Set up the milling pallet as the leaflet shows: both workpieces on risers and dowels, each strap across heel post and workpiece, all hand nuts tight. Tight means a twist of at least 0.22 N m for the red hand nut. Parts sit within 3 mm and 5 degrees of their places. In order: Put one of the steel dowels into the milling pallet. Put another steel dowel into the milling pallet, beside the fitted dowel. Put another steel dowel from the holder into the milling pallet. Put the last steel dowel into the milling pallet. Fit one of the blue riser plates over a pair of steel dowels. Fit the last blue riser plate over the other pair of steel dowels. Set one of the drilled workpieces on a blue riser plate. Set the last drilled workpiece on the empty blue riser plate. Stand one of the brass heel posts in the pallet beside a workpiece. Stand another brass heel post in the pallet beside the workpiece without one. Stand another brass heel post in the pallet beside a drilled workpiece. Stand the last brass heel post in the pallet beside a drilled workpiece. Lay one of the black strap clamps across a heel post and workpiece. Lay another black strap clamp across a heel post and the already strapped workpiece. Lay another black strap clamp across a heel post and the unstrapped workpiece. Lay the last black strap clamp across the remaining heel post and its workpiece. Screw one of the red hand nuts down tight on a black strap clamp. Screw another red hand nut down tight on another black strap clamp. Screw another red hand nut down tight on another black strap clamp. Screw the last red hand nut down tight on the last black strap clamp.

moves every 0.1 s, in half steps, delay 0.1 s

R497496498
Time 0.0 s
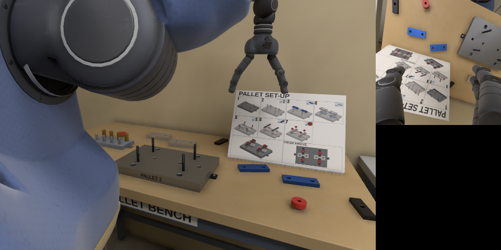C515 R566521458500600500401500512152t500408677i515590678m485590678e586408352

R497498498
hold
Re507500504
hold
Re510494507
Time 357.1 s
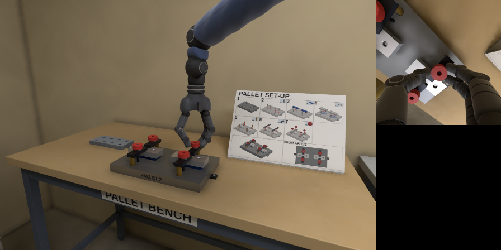C515 R511571452500600499596500529028t500474676i515525678m485524678e564442369

Rt500516494i500487496m500488496
Ri500486496
R497494498m500488496
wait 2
R496494499500540500500
R497494501500580500500
R497494501500598500500
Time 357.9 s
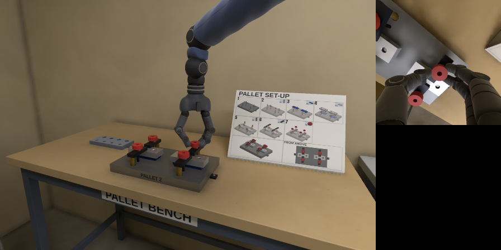C515 R511571452500600499600500492027t500475676i515525678m485524678e564443369

R497494501500600500500
R498494499500600500500e501500498
R498494499500600500500
R498494499500598500500
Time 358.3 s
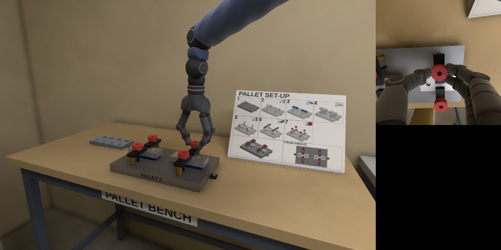C515 R511571452499600500575500434027t500475676i515525678m485524678e564444369

R498494499500598500500
R498494499500598500500e502506494
R499494497500600500500
R499494497500600500500
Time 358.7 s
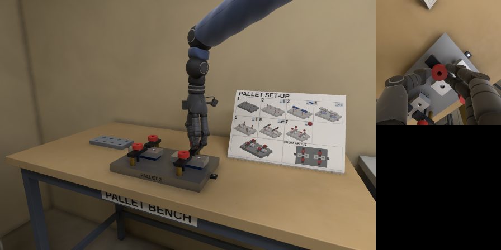C515 R511571452499600500512500401027t500475676i515525678m485524678e565445368

R499494497500598500500e502504494
R499494497500598500500
R498494496500598500500
R498494496498598499500
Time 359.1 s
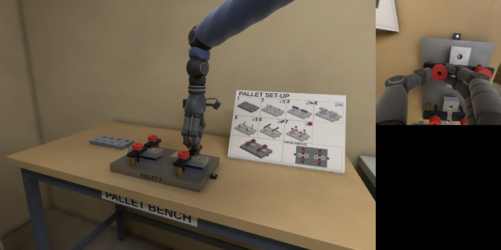C515 R512571452499600501443500418027t500474676i515524678m485524678e565447366

R498494496498598499500e501504498
R498494496500600500500
R498494496500600500500
R496494495500598500500e500500500
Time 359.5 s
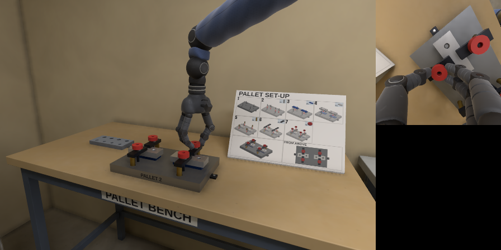C515 R512571452500600500403500476027t500474676i515524678m485524678e565448366

R496494495500598500500
R496494495500598500500
R496494495499598502500
R495494497499598502500
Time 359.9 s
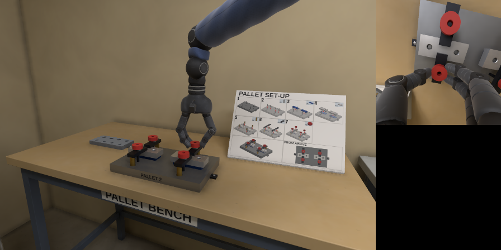C515 R512571452500600500416500554027t500474676i515524678m485524678e565449366

R495494497500600500500e500502500
R495494497500600500500
R495494497500598500500
R495494497500598500500
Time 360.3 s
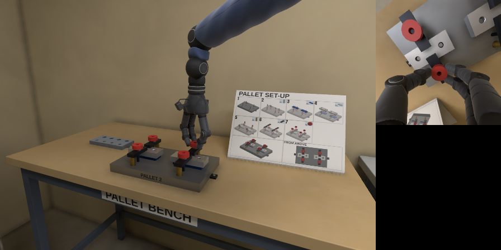C515 R512571451501600500464500593027t500474676i515524678m485524678e565450366

R494494498500598500500e500504500
R494494498500600500500
R494494498500600500500
R494494498500596500500t500514495i500489496m500490497e500502500
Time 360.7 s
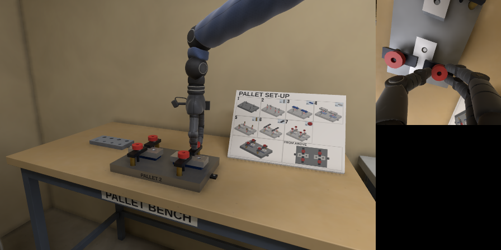C515 R512571451501600500536500593027t500474676i515524678m485524678e565451366

R496494499500568500500t500506498i500495499m500496499
R496494499500536500500t500499500i500501500m500501500
Rt500498500i500502500m500502500
Rt500497500i500503500m500503500
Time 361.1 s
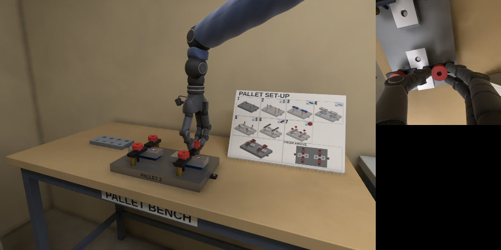C515 R511571451501600499564500576032t500472676i515527678m485527678e565451366

R497496498502500501500t500496500i500503500m500503500
hold
R499496497500500500500t500499500
R498496499t500499500i500502500m500501500
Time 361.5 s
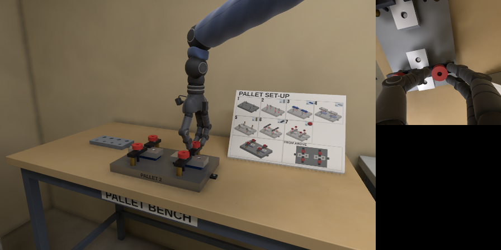C515 R511571451500600500565500576037t500469676i515529678m485529678e565451366

R498498499500498500500m500501500
R497498498500468500500m500501500
R498496496500428500500m500501500
R499496497500406500500
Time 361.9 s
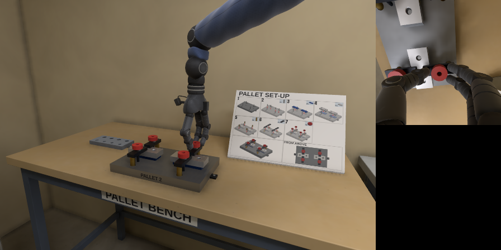C515 R511571451500600500535500594039t500469676i515531679m485530678e565451366

R499496497501402498500e500494500
R499496497501402498500
R498496499500402500500
R498498499500402500500e500498500
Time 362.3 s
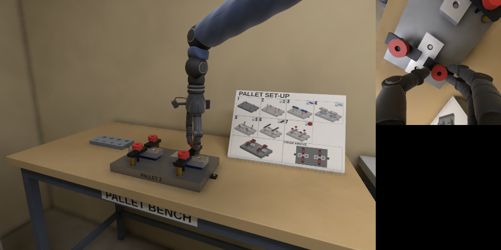C515 R512571451500600500465500594039t500468676i515531679m485530678e565450366

R500496500500402500500
R500496500501402498500
R498498499501400498500e501496498
R498498499500400500500
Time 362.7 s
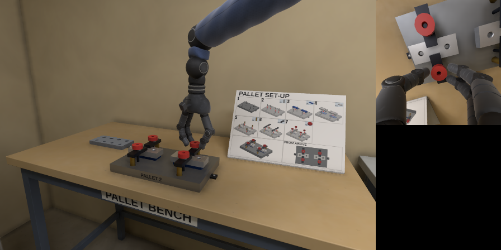C515 R512571451500600500416500554039t500468676i515531679m485530678e565449366

R497494501500402500500
R497496501500402500500e499492504
R497498501501402498500
R497496501501402498500
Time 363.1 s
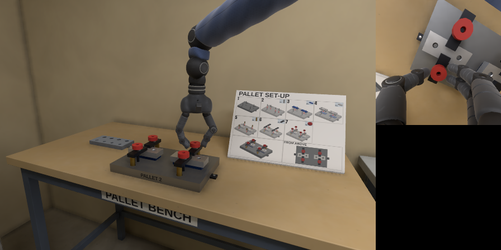C515 R512571452500600500401500485039t500468676i515531679m485530678e565448367

R498496499500402500500
R498496499500402500500e499496502
R496496499500402500500
R496496499501402498500
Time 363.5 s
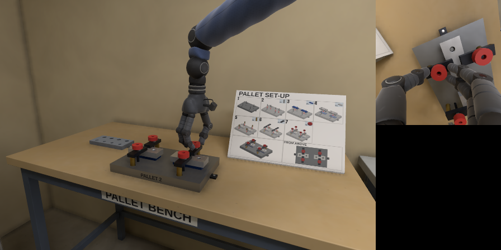C515 R512571452500600500443500418039t500468676i515531679m485530678e565447367

R497498498501400498500e501496498
R497496498500400500500
R496496499500402500500
R496498499502402501500e500496500
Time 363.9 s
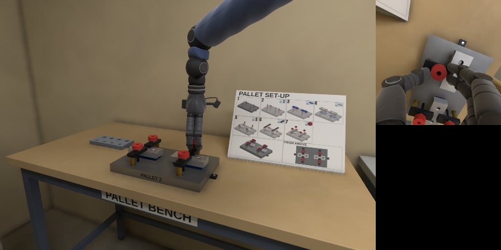C515 R511571452500600500512500401039t500468676i515531679m485530678e564446368

R496496499502402501500
R495496497500402500500
R496496495501402498500t500505500i500494499m500495500e498490506
R497496498500402500500
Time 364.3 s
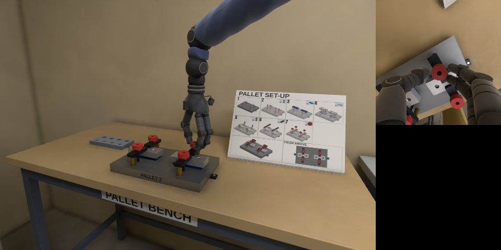C515 R511571452500600500569500427038t500469676i515530678m485529678e564444368

R497496498500414500500i500494500m500495500
R498498496500450500500t500504500i500500501m500499500
Rt500504499i500497499m500497499
R497496498500498500500t500510497i500491497m500493498
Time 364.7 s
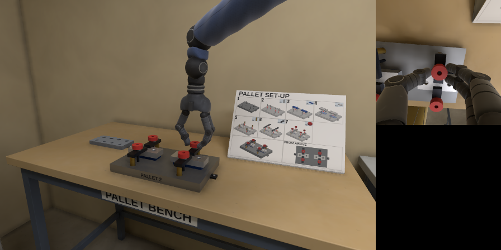C515 R511571452500600500592500460031t500473677i515527679m485526678e564443369

Rt500515494i500486495m500488496
Rt500515494
R498496499500512500500t500518493i500484495m500486495
R498496499500548500500t500520492i500483494m500484495
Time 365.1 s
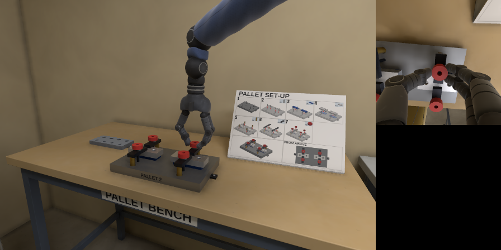C515 R511571452499600499591500458027t500475676i515526678m485524678e564443369

R498496499500580500500
R498496499500594500500t500521492i500482494m500483495e503506492
R498496499500596500500
R499496497500596500500
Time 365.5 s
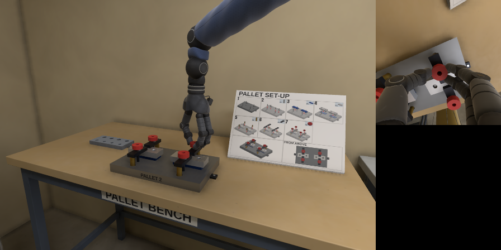C515 R511571452499600500548500412027t500475676i515525678m485524678e564445368

R499496497500596500500e502506494
R499496497500598500500
R499496497500596500500
R499496497498596499500e501502498
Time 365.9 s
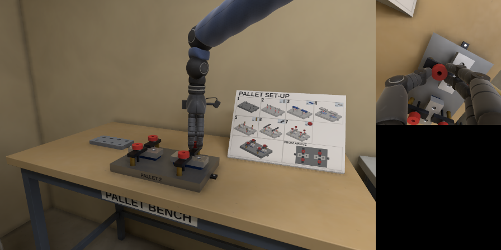C515 R512571452499600500471500404027t500475676i515525678m485523678e565446367

R498496496498596499500
R498496496500596500500
R498496496500596500500
R499496494500596500500
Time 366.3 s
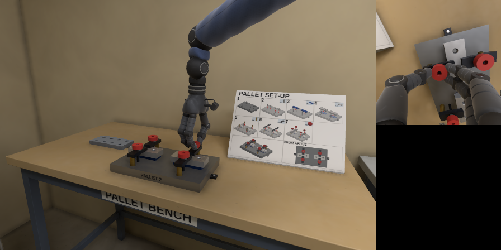C515 R512571452500600501421500439027t500475676i515525678m485523678e565447366

R496496495498596499500e501504498
R496496495498596499500
R496496495500596500500
R496496495500596500500e500502500
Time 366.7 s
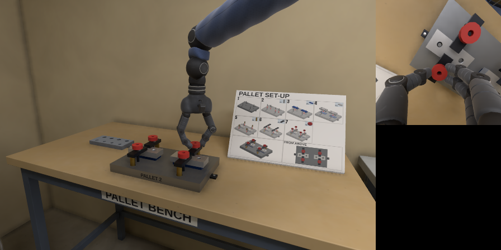C515 R512571452500600501400500505027t500475676i515525678m485523678e565449366

R496496495499598502500
R496496495499596502500
R493496496500596500500
R493496496500584500500
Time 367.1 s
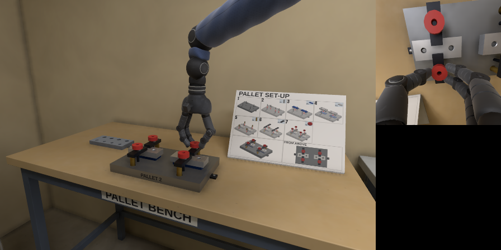C515 R512571452501600500428500569027t500475676i515525678m485524678e565449366

R495496497500562500500e500498500
R495496497499546502500
R495496497499542502500
R495496497500542500500
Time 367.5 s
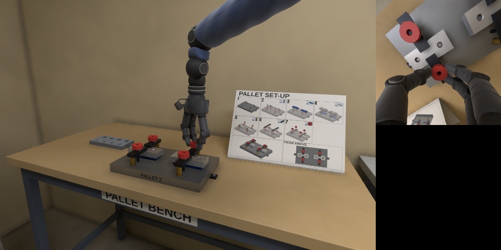C515 R512571451500600500460500592027t500475676i515525678m485524678e565449366

R494496498500542500500
R494496498500536500500
R494496498500524500500
R497496498500488500500
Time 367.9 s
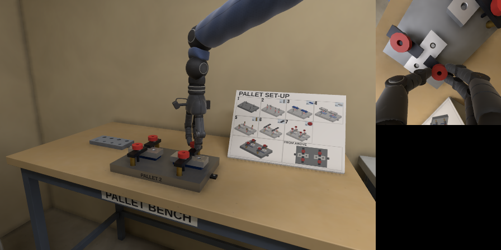C515 R512571451500600500483500598027t500475676i515524678m485524678e565450366

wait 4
R497498498t500511496i500491497m500492497
Rt500499500i500499500m500499500
Rt500498500i500501500m500501500
R497494498t500497500i500503500m500503500
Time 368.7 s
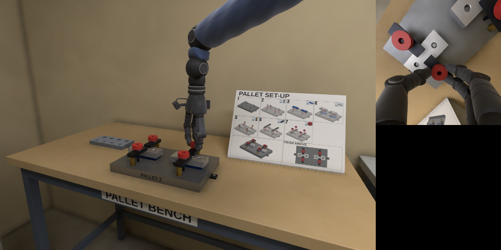C515 R512571451500600500474500597030t500473676i515526678m485525678e565450366

R497484498t500497500i500504500m500504500
R498470499t500501500i500500499m500500499
R495450497t500492500i500508500m500509500
R489432495t500484500i500516500m500517500
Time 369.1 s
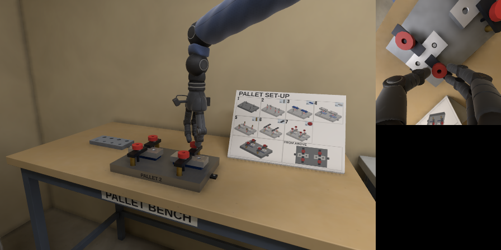C515 R511564451500600500474500597041t500468676i515531678m485531678e565449364

R471416490t500476500i500524500m500524500
R451408484t500473500i500527500m500527500e500470507
R438416481t500474500i500528500m500527500
R437428480t500480500i500520500m500520500e498472518
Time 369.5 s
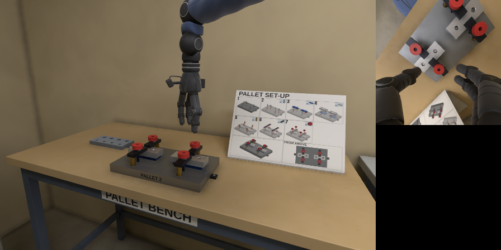C515 R503548449500600501474499597097t500440677i515559678m485559679e565443365

R434436480e494460523
R431436478e491448528
R432444479e486448532
R438456481e490456527
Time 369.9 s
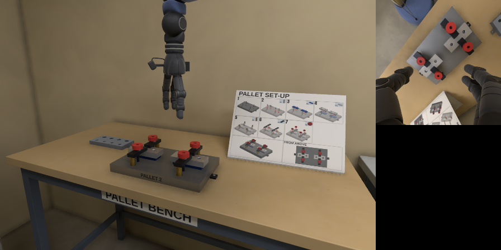C515 R489536445500600501474499597119t500429677i515570678m485570678e563433371

R452474485e491468521
R471494490e495478511
R484508494e498486503
R492504497e498494499
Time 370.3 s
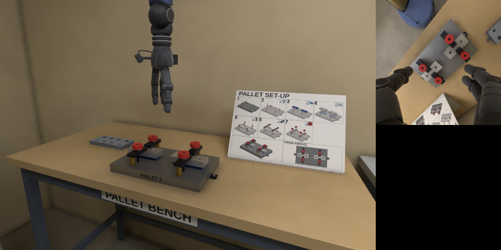C515 R483534443500600500474500597119t500428677i515570678m485570678e561427375

Re501500496
hold
hold
hold
hold
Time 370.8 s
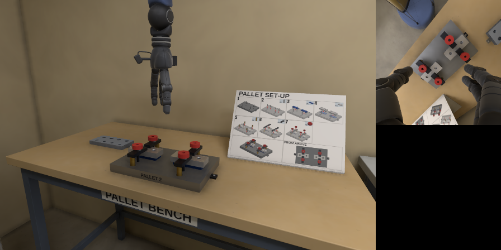C515 R482534443500600500474500597119t500428677i515570678m485570678e561427375

hold
R497498498
hold
R498498499
R498498499
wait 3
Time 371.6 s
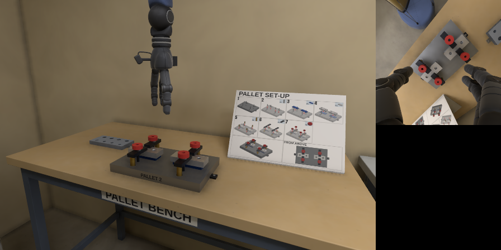C515 R483534443500600500474500597119t500428677i515570678m485570678e561427375

hold
hold
hold
hold
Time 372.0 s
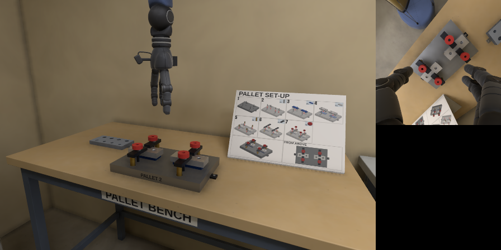C515 R483534443500600500474500597119t500428677i515570678m485570678e561427375

hold
hold
hold
hold
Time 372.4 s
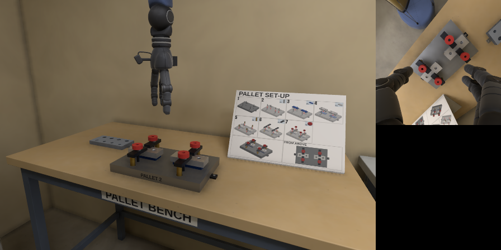C515 R483534443500600500474500597119t500428677i515570678m485570678e561427375

done
